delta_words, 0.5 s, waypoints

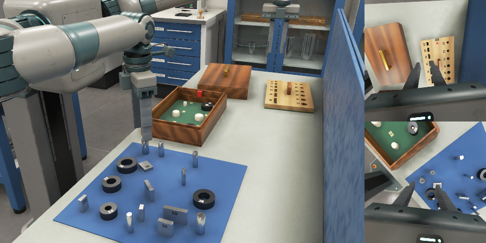R -104 401 745, 0 100 1, 41 0 -91, 66. L 362 319 1244, 0 100 0, 97 0 -26, 32. Base. Camera 484, 0 45 89, 100 0 0

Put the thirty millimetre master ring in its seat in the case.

R left 38 down 43 near 57 tipaway 0 L up 1 near 1 B500500500
